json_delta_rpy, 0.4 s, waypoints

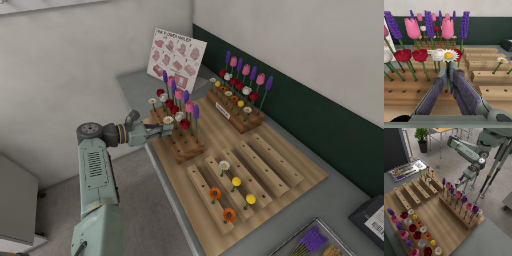R 784 186 182, 94 0 -34, 1 -100 0, 5. Base. Camera 670 -238 645, 31 60 -74, 88 -48 -2

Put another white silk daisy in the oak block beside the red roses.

{"arm": {"position": {"x": 10.2, "y": 96.9, "z": -16.5}, "rotation": {"roll": 0.1, "pitch": 0.1, "yaw": 0.1}}, "base": {"forward": 0.1, "left": 0.0, "turn_left": 0.0}}
